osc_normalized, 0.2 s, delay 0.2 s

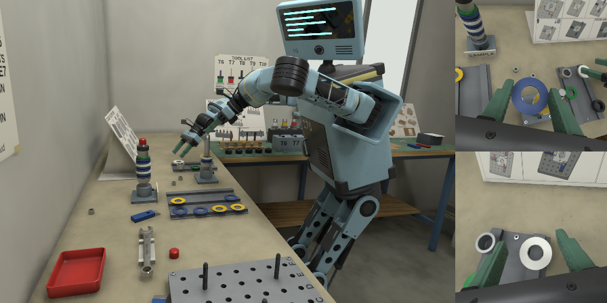R 673 -228 65, 62 35 -70, 49 -87 0, 67. L 540 26 237, 69 -16 -70, -23 -97 0, 48. Base. Camera 619 1209 463, -13 -96 -26, -99 12 4

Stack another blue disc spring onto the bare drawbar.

[0.000, 0.000, 0.000, 0.000, 0.000, 0.000, -0.23, 0.011, -0.073, -0.022, 0.000, 0.000, 0.000, 0.36, 0.000, 0.000, 0.000]
